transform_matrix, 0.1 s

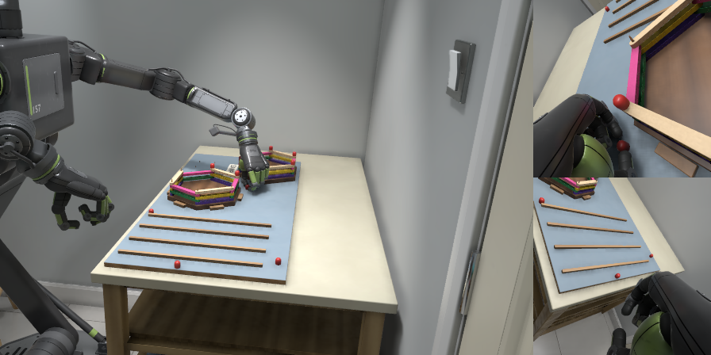R 352 -342 140, 1 0 -100, 76 65 1, 8, tips 18 30 107, 18 64 108, 7 43 74, -10 40 66, -21 39 60. L 574 263 10, -1 0 -100, -50 86 0, 9, tips 18 -30 106, 17 -64 108, 6 -44 74, -10 -40 66, -22 -39 59. Base. Camera 760 -1135 557, -9 94 -34, 99 11 5
right matrix: -0.651 0.759 0.006 0.352 0.759 0.651 0.003 -0.342 -0.002 0.006 -1.000 0.140; gripper: 0.008; thumb: 0.018 0.030 0.107; index: 0.018 0.064 0.108; middle: 0.007 0.043 0.074; ring: -0.010 0.040 0.066; little: -0.021 0.039 0.060
left matrix: -0.865 -0.502 -0.006 0.574 -0.502 0.865 -0.002 0.263 0.006 0.001 -1.000 0.010; gripper: 0.009; thumb: 0.018 -0.030 0.106; index: 0.017 -0.064 0.108; middle: 0.006 -0.044 0.074; ring: -0.010 -0.040 0.066; little: -0.022 -0.039 0.059
base: 0.000 0.000 0.000

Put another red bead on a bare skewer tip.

right matrix: -0.651 0.759 0.006 0.352 0.759 0.651 0.004 -0.342 -0.001 0.007 -1.000 0.140; gripper: 0.009; thumb: 0.018 0.031 0.106; index: 0.017 0.063 0.108; middle: 0.006 0.043 0.074
left matrix: -0.865 -0.502 -0.006 0.574 -0.502 0.865 -0.001 0.263 0.006 0.002 -1.000 0.010; gripper: 0.003; thumb: 0.018 -0.033 0.106; index: 0.018 -0.058 0.107; little: -0.021 -0.039 0.059
